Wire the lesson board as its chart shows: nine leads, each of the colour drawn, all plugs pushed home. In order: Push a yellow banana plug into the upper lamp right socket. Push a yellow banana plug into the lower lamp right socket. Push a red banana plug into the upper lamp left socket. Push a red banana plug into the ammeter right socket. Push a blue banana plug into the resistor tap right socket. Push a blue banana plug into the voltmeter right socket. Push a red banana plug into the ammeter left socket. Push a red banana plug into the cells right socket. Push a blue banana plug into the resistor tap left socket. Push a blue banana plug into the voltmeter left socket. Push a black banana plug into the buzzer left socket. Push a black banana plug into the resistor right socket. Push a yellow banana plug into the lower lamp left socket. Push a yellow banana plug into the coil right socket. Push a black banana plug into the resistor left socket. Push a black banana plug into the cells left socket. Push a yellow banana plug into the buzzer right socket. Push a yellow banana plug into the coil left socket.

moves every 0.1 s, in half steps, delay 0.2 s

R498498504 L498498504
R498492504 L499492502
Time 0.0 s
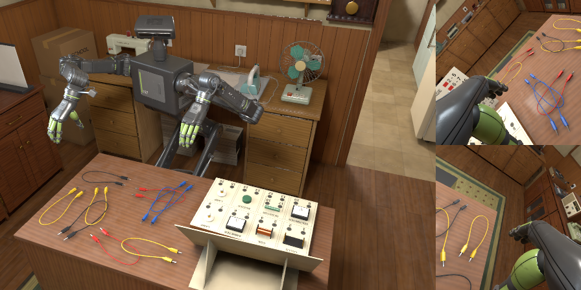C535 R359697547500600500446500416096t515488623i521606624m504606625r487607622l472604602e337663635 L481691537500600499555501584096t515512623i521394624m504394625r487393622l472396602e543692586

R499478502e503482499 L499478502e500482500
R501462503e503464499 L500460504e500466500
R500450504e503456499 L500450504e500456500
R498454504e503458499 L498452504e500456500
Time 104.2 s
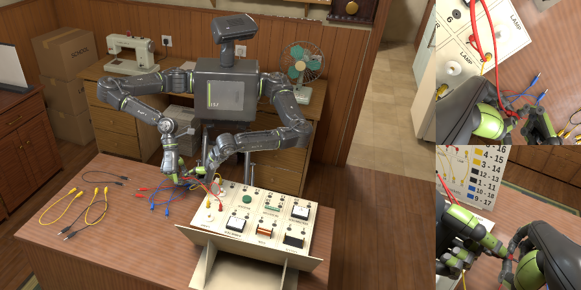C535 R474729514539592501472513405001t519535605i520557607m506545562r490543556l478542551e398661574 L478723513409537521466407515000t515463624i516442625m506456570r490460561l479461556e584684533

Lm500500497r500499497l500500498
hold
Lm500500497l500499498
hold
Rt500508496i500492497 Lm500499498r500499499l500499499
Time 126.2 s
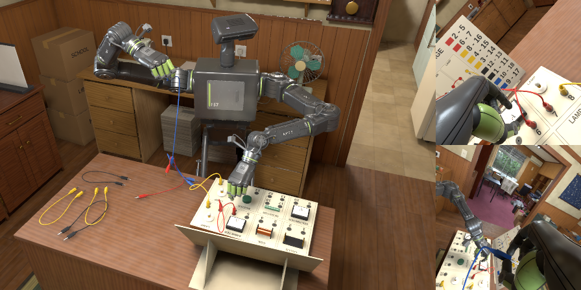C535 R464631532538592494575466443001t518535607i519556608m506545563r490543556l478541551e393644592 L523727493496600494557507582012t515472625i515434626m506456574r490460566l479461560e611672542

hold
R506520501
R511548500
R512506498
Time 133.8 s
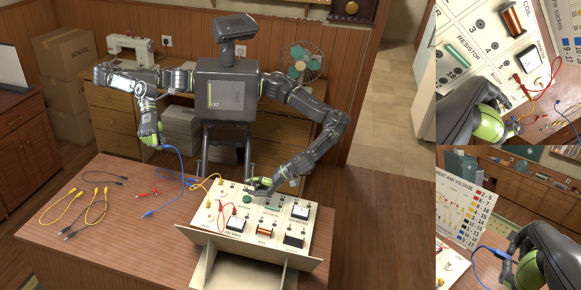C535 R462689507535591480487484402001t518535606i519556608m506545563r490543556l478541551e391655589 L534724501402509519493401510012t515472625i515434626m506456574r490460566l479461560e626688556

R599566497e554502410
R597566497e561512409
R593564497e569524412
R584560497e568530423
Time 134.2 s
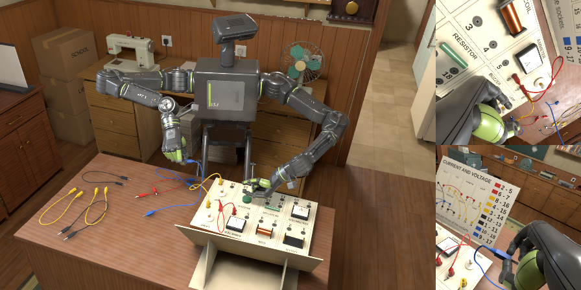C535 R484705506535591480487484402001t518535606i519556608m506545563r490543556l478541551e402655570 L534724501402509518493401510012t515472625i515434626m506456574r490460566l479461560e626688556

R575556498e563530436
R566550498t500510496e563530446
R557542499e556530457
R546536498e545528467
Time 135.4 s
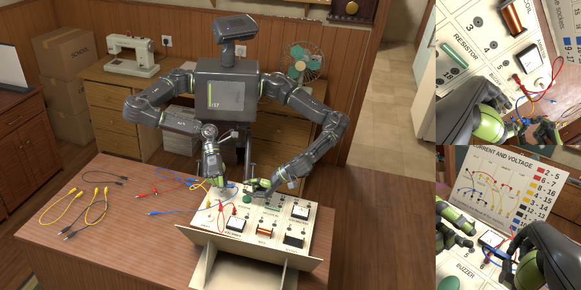C535 R516729504535591480486484402001t518535607i519556608m506545563r490543556l478541551e428668547 L534724501402509518493401510012t515472625i515434626m506456574r490460566l479461560e626688556

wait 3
R497498503 L497498503
R495498502
R495498502 L497498503
hold
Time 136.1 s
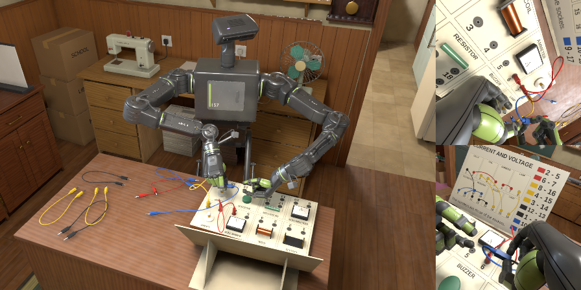C535 R516729504535591480486484402001t518535607i519556608m506545563r490543556l478541551e428669548 L534724501402509518493401510012t515472625i515434626m506456574r490460566l479461560e626688556

hold
L494492499493506491500
L487486499487512484500e484474478
L476486500486514481500
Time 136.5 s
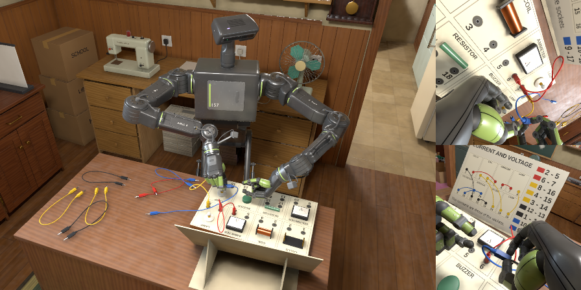C535 R515729504535591480486484402001t518535607i519556608m506545563r490543556l478541551e428669548 L534724501402510519492401511012t515472625i515434626m506456574r490460566l479461560e626687555

L467492505486514481500
L456502511
L447510516497502497500
L454510515
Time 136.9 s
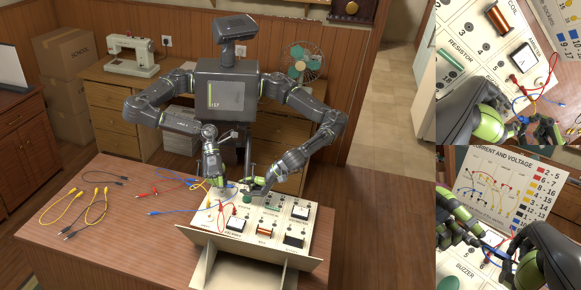C535 R515729504535591480486484402001t518535607i519556608m506545563r490543556l478541551e428669548 L528723501407525527481404522012t515472625i515434626m506456574r490460566l479461560e621683550

L466506513
L482502507
hold
hold
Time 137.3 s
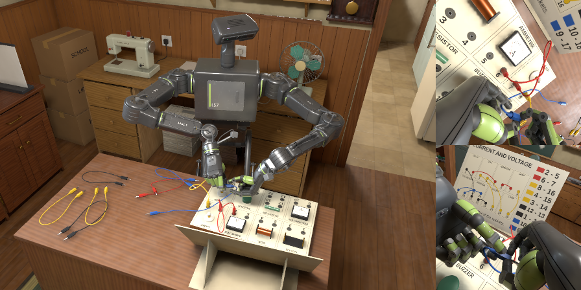C535 R515729504536591480486484402001t518535607i519556608m506545563r490543556l478541551e428669548 L520726504407526527480405522012t515472625i515434626m506456574r490460566l479461560e617684547

Lt500494500i500505500
hold
Lt500494500i500506500
Lt500495500i501506500
Li501506500
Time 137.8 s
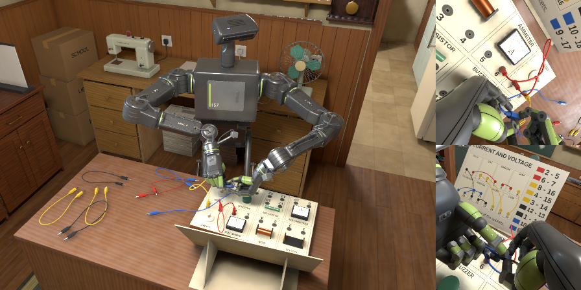C535 R515729504535591480486484402001t518535607i519556608m506545563r490543556l478541551e428669548 L520726504407526527480405523005t515467625i515438626m506456574r490460566l479461560e617684547

Lt500500499i501507500
Lt501492498i501508498r500500499
Lt501482495i502516494m500500497r500500497l500500498
Lt502474491i504523489l501500497
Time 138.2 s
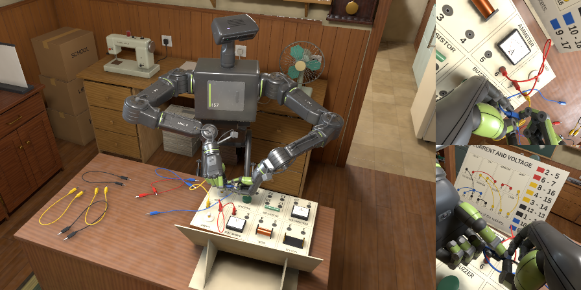C535 R515729504535591480486484402001t518535607i519556608m506545563r490543556l478541551e428669548 L520726504407526527480405522002t515466625i516442627m506456574r490460566l479461560e617684547

Lt503473490i505524489m500500497r500500497
Lm500500497r500500497l501499497
Lm500500497r500500497
Li505525489m500500497r500500497l500500498
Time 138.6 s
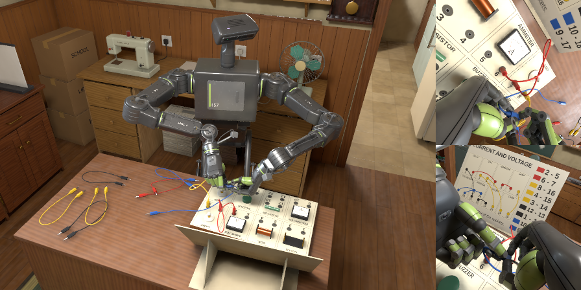C535 R515729504535591480486484402001t518535607i519556608m506545563r490543556l478541551e428669548 L520726504407526527480405522000t515464625i516443626m506456571r490460563l479461557e617684547

Lm500500497r500499497l500500498
hold
Lm500500497r500499498l500499498
hold
Lm500500497r500499498l500499498
hold
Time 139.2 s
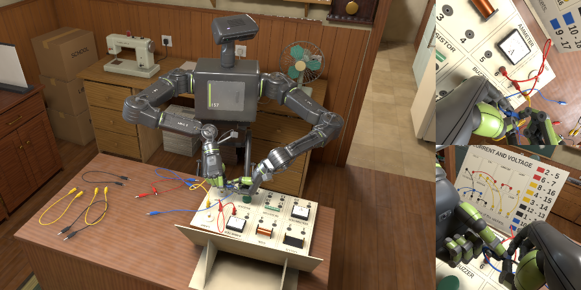C535 R515729504535591480486484402001t518535607i519556608m506545563r490543556l478541551e428669548 L520726504407526527480405522000t515464625i516443626m506456565r490459558l478459552e617684547

Rt500508496i502490493
Rt500503499i501497498 Lm500499499r499499499l500499499
Rt500499500i500501500
Rt500497500i500503500
Rt500495500i499505500
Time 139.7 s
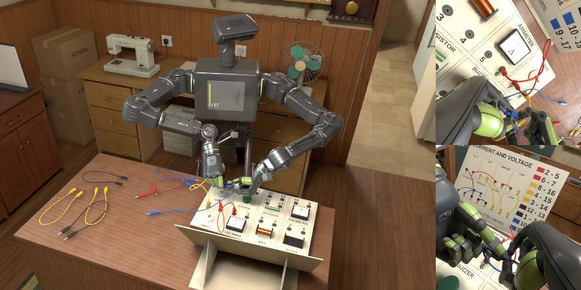C535 R515729504535591480486484402002t518534607i519557608m506545563r490543556l478541551e428669548 L520726504407526527480405522000t515464625i516443626m506455563r490458556l478458551e617684547

Rt500492500i499509500m500499505r500499502l500500503
Rt500496500i499506500m500500506r500498506l500499503
Rm500500506r500498506l501498506
Ri500501500m500500506r500500502l500499504
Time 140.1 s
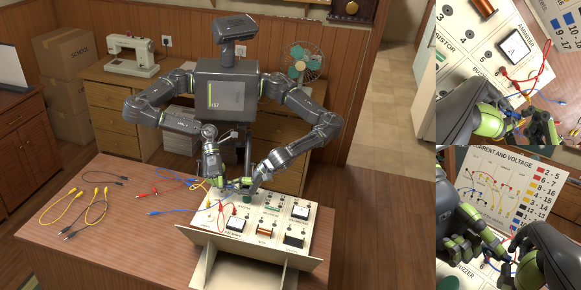C535 R515729504535591480486484402013t517527607i518565608m507544567r490541559l478541553e428669548 L520726504407526527480405522000t515464625i516443626m506455563r490458556l478458551e617684547

Rm500499505r500500502l500500503
R494498504r500500502l500500502
R471492507
R446488509r500500502l500500501e449486528 L499496502
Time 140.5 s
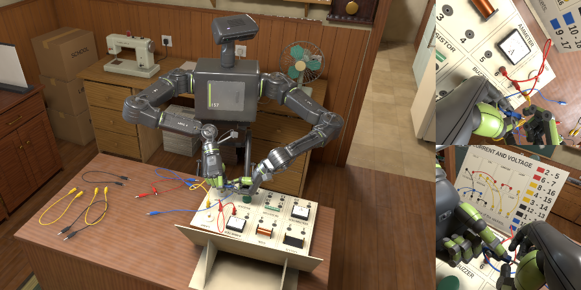C535 R515729504535591480486484402012t518528607i518566608m506543573r490541563l478540558e427669548 L520726504407526527480405522000t515464625i516443626m506455563r490458556l478458551e617684547

R419490506502496505500r500500502l500500501e432474542 L512492498497506497500
R400492498506490511500e424472554 L521486492495512491500
R387494490509486515500e424468565 L504486491491524481500
R379494487509484519500e434464567 L477488497485538469500
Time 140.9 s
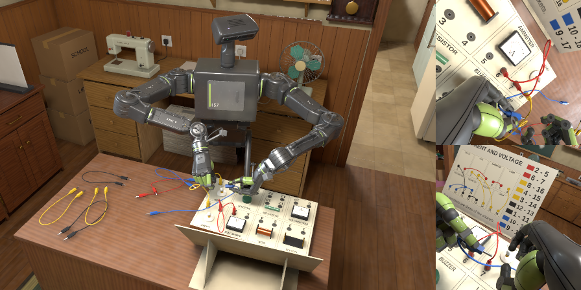C535 R498727504532593483490485402012t518528607i518566608m506543574r490541565l478540559e414664557 L523724503409529530478406525000t515464625i516443626m506455563r490458556l478458551e617683547

R376494485508484521500e443466567 L461488498479546463500
R376492483508484521500e454468561 L457486499474550460500
R377504486508484521500e461486555 L455488502470552463500
R384516487508482521500e468510543 L457488503467552466500
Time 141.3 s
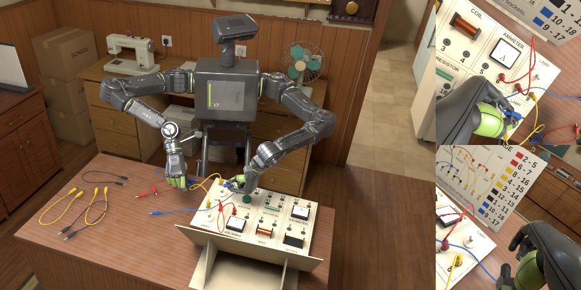C535 R471727501519598492504491400012t518528607i518566608m506543574r490541566l478540559e400657571 L517723502434556550467418548000t515464625i516443626m506455563r490458556l478458551e602675537

R390536487508484521500e472526534 L461490505463550469500
R401554487505486519500e480536522 L461488505461550474500
R423572493502488516500e491534507 L460490507459552480500
R448580495502492512500 L461490509455552483500
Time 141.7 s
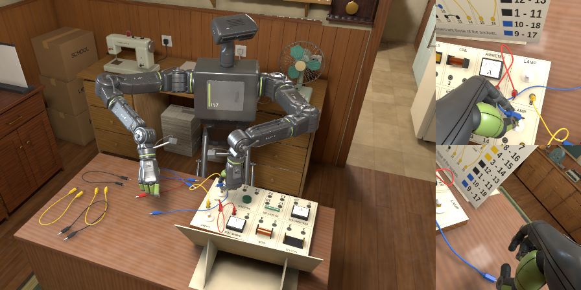C535 R446735498506600499517498401012t518528607i518566608m506543574r490541566l478540559e394662579 L509722503471582550476443578000t515464625i516443626m506455563r490458556l478458551e586666533

R477572499501496507500 L463490510454552486500
R497554501 L466490509456550492500
R504528502 L467494510458548497500e488482502
R501508503 L472494510461544500500
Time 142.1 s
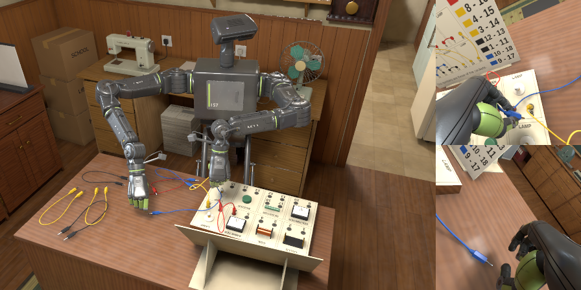C535 R438751497501600500521500402012t518528607i518566608m506543574r490541566l478540559e395668577 L501721503496597525506475597000t515464625i516443626m506455563r490458556l478458551e580661533

R501498503 L479494508467534501500
L486496507478524501500
L494498504488514502500
hold
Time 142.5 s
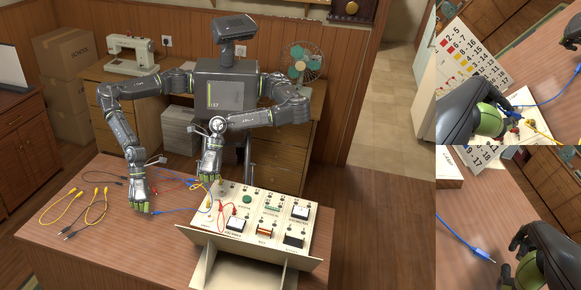C535 R438752497500600500520500402012t518528607i518566608m506543574r490541566l478540559e395669577 L496721504500600501533499594000t515464625i516443626m506455563r490458556l478458551e580658533

hold
L501498503
hold
hold
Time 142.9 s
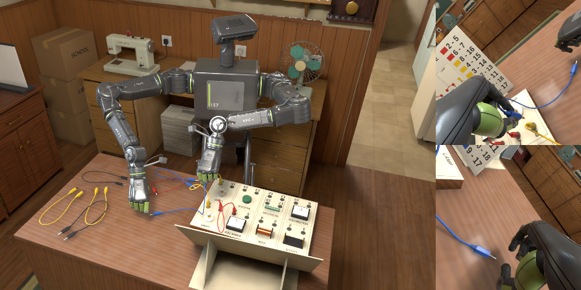C535 R438752497500600500520500402012t518528607i518566608m506543574r490541566l478540559e395669577 L495721504500600499535500594000t515464625i516443626m506455563r490458556l478458551e580659533

R504496502 L504498502
R504496500 L506498502
R504496500
hold
hold
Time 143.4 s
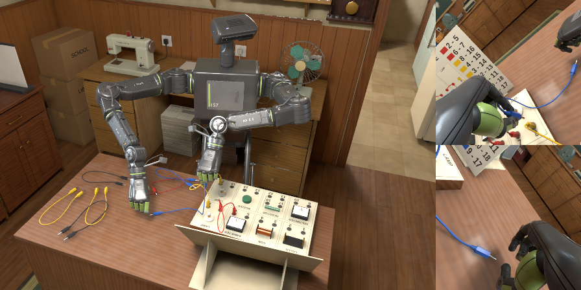C535 R439752497500600500520500402012t518528607i518566608m506543574r490541566l478540559e395669577 L496721504500600500535500594000t515464625i516443626m506455563r490458556l478458551e580659533

R526516505500490500500
R547536507499482502500
R538546503499488502500
R519542502500494500500t500505500i500495500
R507526503
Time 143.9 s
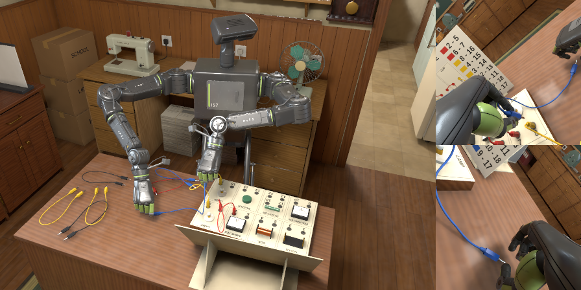C535 R444757497500600500528500404012t518528607i518566608m506543574r490541566l478540559e397672573 L496721504500600500535500594000t515464625i516443626m506455563r490458556l478458551e580659533

R501512503i501495500
Rt500502500i501495501
hold
Rt500502500i500495500
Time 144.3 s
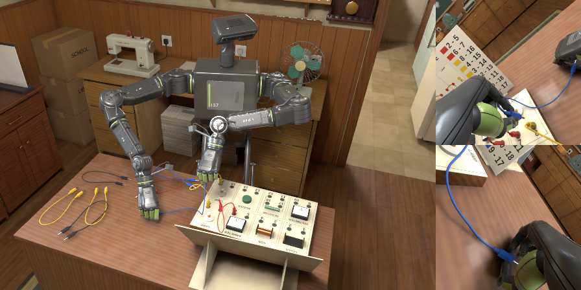C535 R446762497500600500530500405005t518532606i518561607m507543574r490541566l478540559e398674572 L496721504500600500535500594000t515464625i516443626m506455563r490458556l478458551e580659533

Rt500501499i500498499
Rt501506497i501495497m500500498r500500498l501500498
Rt501510494i502491494m500500497r500500497
Rt501510495i502490495m500500497l501501497
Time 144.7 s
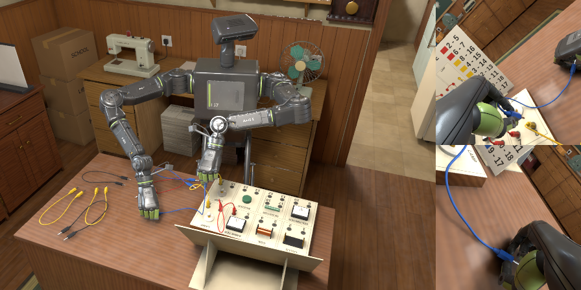C535 R446762497500600499530499405003t517533606i518558607m507543574r490541565l478540559e398674572 L496721504500600500535500594000t515464625i516443626m506455563r490458556l478458551e580659533

R502500505t501511495i502489496m500500497r500500497
R502480505m500500497r500500497l500500498e499482497
R502458505m500500497r500500497l500500498
R502440501i500490494m500500497r500500497l500500498
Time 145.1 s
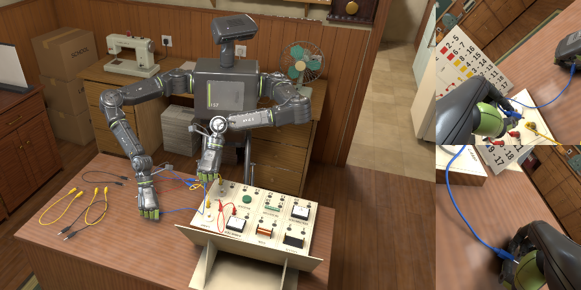C535 R446762497500600500530500404001t518534606i520557607m507543570r490541562l479540556e398673572 L496721504500600500535500594000t515464625i516443626m506455563r490458556l478458551e580659533

R501438503e488482519
R501458503t502511494m500500497r500501497l500501498e489498515
Re499500502
hold
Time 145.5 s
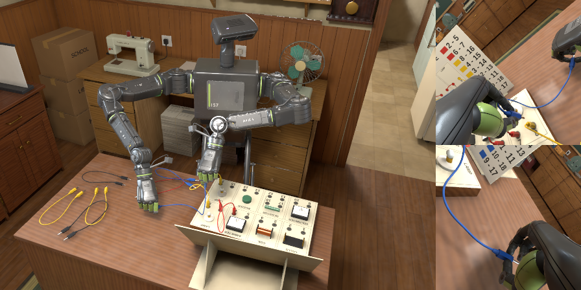C535 R446750497500600500530500404001t517534606i519557607m507543566r490541559l479540553e396669576 L496721504500600500535500594000t515464625i516443626m506455563r490458556l478458551e580658533

Rm500501498r499501499l500501499
hold
hold
R518476508504498495500 L533498504501506498500
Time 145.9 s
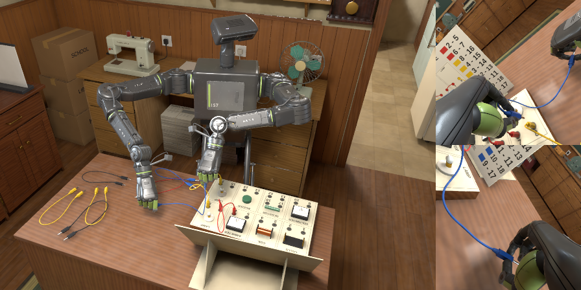C535 R446750497500600500530500405001t518534606i519557607m507544563r490542556l478542552e396669575 L496721504500600500535500594000t515464625i516443626m506455563r490458556l478458551e580659533

R536452511510496491500 L567498507499516497500e569494512
R553434514513494490500 L598498510497522497500e601494524
R564430519516490487500 L617498512497528497500e620498539
R575440524522488484500 L623498512499530497500e623502553
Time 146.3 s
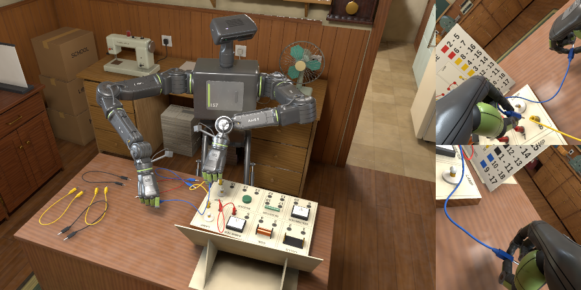C535 R450743499504600505532503405001t518534606i519557607m507544563r490542556l478542551e397664575 L505721504502600499542500591000t515464625i516443626m506455563r490458556l478458551e594658536

R585450526526488481500 L625498513500530496500
R591468526528488480500 L623500512498530495500
R596482529528486480500 L623504512497530497500
R598494530530486480500 L619514512497530497500e589520587
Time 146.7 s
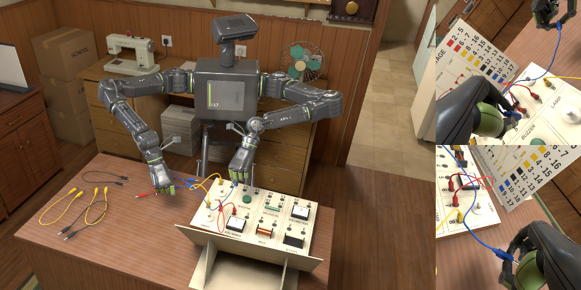C535 R468731505515596522541515410001t518534606i519557607m507544563r490542556l478542551e401661569 L532721507504600496561500579000t515464625i516443626m506455563r490458556l478458551e621659550

R598500530530486480500 L604526511497526497500e569520578
R595498528530488480500 L564548508499516497500e537522545
R585496526529488484500 L524566504
R565492522523490488500 L504562502501502498500
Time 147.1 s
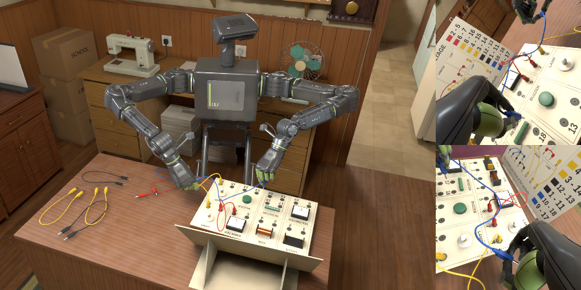C535 R490730512525585546553528420001t518534606i519557607m507544563r490542556l478542551e411666558 L556725509505600493576501565000t515464625i516443626m506455563r490458556l478458551e637664566

R547492516516494489500e533512475 L497544501
R526494511509498493500 L497520503
L498504504
hold
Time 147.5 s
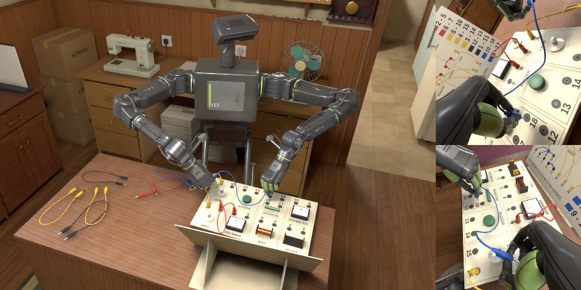C535 R504728516528574560561535429001t518534606i519557607m507544563r490542556l478542551e418669553 L558737509506600494577500564000t515464625i516443626m506455563r490458556l478458551e636667565

R497496501498500499500
hold
hold
R496500500 L498496499
